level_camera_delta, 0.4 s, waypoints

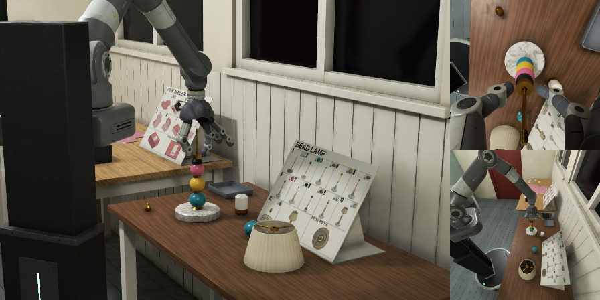R -95 520 2231, 0 100 0, 75 0 67, 37, tips 0 -31 176, 30 125 157, 0 29 178, -30 124 157. Base. Camera 749, 0 23 97, 100 0 0

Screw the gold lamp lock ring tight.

R499500499500400500501t500501500i500499501m500500500r500500500 B500500500
